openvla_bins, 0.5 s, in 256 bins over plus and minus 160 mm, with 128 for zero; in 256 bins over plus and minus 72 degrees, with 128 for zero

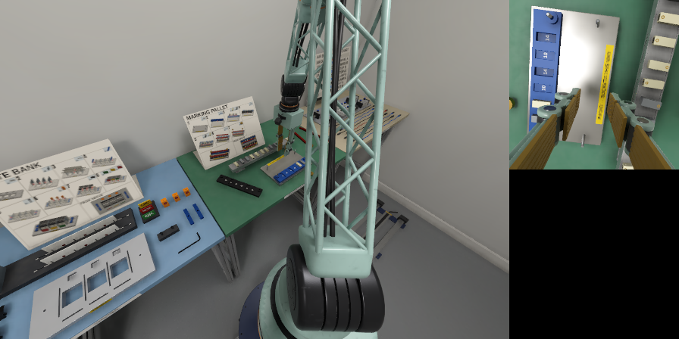R 158 -113 980, 1 70 71, -61 -56 56, 45. Camera 717, 0 -70 -72

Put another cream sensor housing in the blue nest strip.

68 105 159 128 129 129 65
